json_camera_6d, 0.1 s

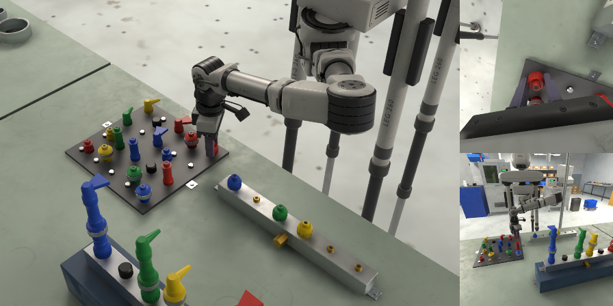R -46 -15 1423, 0 74 67, -19 66 -73, 31. Base. Camera 966, 0 -74 -67
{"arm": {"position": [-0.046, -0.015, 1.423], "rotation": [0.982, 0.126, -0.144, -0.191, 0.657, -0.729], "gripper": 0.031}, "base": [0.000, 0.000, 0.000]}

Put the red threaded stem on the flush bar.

{"arm": {"position": [-0.046, -0.018, 1.419], "rotation": [0.982, 0.123, -0.141, -0.187, 0.658, -0.730], "gripper": 0.000}, "base": [0.000, 0.000, 0.000]}
